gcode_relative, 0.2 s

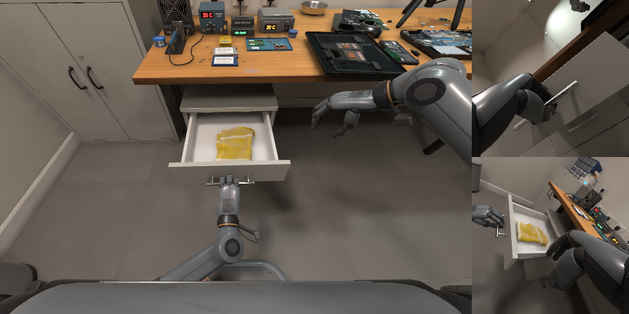R 503 -264 709, 6 8 -99, 62 78 10, 44, tips 17 17 123, 26 77 125, 6 77 124, -15 77 121. L 438 12 509, 84 4 -53, -53 -1 -85, 0, tips 17 -44 121, 24 -52 123, 6 -51 122, -13 -52 120. Base. Head 0 53. Camera 125 0 1068, 61 0 -80, 0 -100 0

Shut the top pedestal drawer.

T1 G91 G1 X0.0 Y0.0 Z0.0 A0.0 B0.0 C0.0 S43.8
T2 G91 G1 X38.7 Y1.0 Z0.8
T2 M100 (thumb) -2.1 2.8 2.9
T2 M100 (index) -0.1 3.0 -2.0
T2 M100 (ring) 0.2 3.0 -1.6
